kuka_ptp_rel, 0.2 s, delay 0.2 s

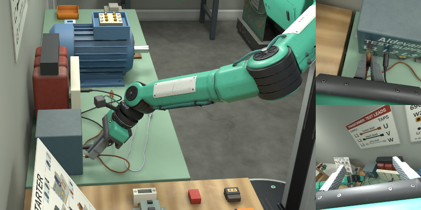R joints 47 38 -11 144 -129 84 49, 505 -176 545, 83 51 -22, 44 -85 -30, 110. L joints 72 39 -104 82 -141 41 68, 743 250 55, 61 -5 -79, -8 -100 0, 11. Torso joints 732. Camera 876 1427 871, -22 -84 -49, -97 22 5

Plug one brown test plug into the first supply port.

R: PTP_REL {A1 -0.05, A2 -0.03, A3 -0.05, A4 -0.15, A5 -0.05, A6 -0.10, A7 -0.11}
L: PTP_REL {A1 0.11, A2 -0.85, A3 0.05, A4 -1.81, A5 1.27, A6 -0.63, A7 -1.27}
L: GRIP(0.0)
